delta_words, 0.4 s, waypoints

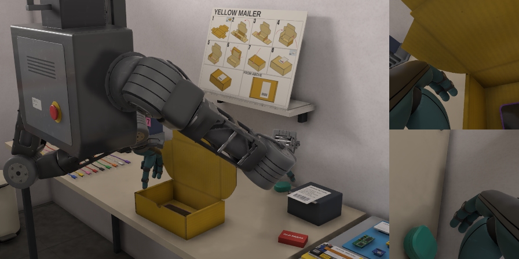R 299 619 1542, 46 84 29, -37 -11 92, 66, tips 15 7 125, 24 87 126, 6 87 125, -10 40 66. L -143 583 1413, -9 100 1, -32 -2 -95, 74, tips 15 -2 124, 24 -91 126, 7 -92 126, -10 -40 66. Base. Camera 1440, 0 29 96, 100 1 0

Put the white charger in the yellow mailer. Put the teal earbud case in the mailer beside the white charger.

R right 0 open 1t500500500i500501500m500500500r500500500 L left 39 down 3 away 139 tipaway 3 ccw 13 open 1t500500500i500500500m500500500r500500500 B500500500
